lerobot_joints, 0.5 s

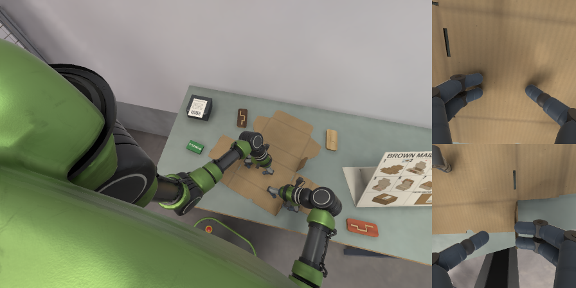R joints -6 -13 107 45 -88 97, 375 -99 77, 0 9 -100, 0 -100 -9, 34, tips 0 -29 129, 12 22 128, -12 22 128. L joints -14 6 77 40 -75 97, 478 47 11, 0 0 -100, 1 -100 0, 60, tips 0 40 137, 12 -38 138, -12 -38 138. Torso joints 739. Base. Camera 82 34 926, 39 25 -89, 53 -85 0
{"right_j1.pos": -6.0, "right_j2.pos": -12.9, "right_j3.pos": 106.6, "right_j4.pos": 45.0, "right_j5.pos": -88.2, "right_j6.pos": 96.8, "right_grip.pos": 27, "right_thumb_x.pos": 0.0, "right_thumb_y.pos": -28.7, "right_thumb_z.pos": 129.4, "right_index_x.pos": 11.5, "right_index_y.pos": 21.9, "right_index_z.pos": 128.1, "right_middle_x.pos": -11.5, "right_middle_y.pos": 22.0, "right_middle_z.pos": 128.0, "left_j1.pos": -14.4, "left_j2.pos": 5.8, "left_j3.pos": 77.2, "left_j4.pos": 40.2, "left_j5.pos": -75.0, "left_j6.pos": 96.8, "left_grip.pos": 48, "left_thumb_x.pos": 0.0, "left_thumb_y.pos": 39.6, "left_thumb_z.pos": 137.3, "left_index_x.pos": 11.5, "left_index_y.pos": -37.8, "left_index_z.pos": 138.1, "left_middle_x.pos": -11.5, "left_middle_y.pos": -37.9, "left_middle_z.pos": 138.1, "t1.pos": 739.3, "forward.pos": 0.0, "left.pos": 0.0, "turn_left.pos": 0.0}

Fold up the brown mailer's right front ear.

{"right_j1.pos": -17.2, "right_j2.pos": -10.1, "right_j3.pos": 95.8, "right_j4.pos": 45.3, "right_j5.pos": -74.6, "right_j6.pos": 99.1, "right_grip.pos": 32, "right_thumb_x.pos": 0.0, "right_thumb_y.pos": -28.7, "right_thumb_z.pos": 129.5, "right_index_x.pos": 11.5, "right_index_y.pos": 29.5, "right_index_z.pos": 132.0, "right_middle_x.pos": -11.5, "right_middle_y.pos": 27.5, "right_middle_z.pos": 130.9, "left_j1.pos": -14.4, "left_j2.pos": 6.1, "left_j3.pos": 75.2, "left_j4.pos": 40.4, "left_j5.pos": -73.9, "left_j6.pos": 95.6, "left_grip.pos": 54, "left_thumb_x.pos": 0.0, "left_thumb_y.pos": 44.7, "left_thumb_z.pos": 138.3, "left_index_x.pos": 11.5, "left_index_y.pos": -40.3, "left_index_z.pos": 139.8, "left_middle_x.pos": -11.5, "left_middle_y.pos": -40.2, "left_middle_z.pos": 139.6, "t1.pos": 738.3, "forward.pos": 0.1, "left.pos": 0.0, "turn_left.pos": 0.0}
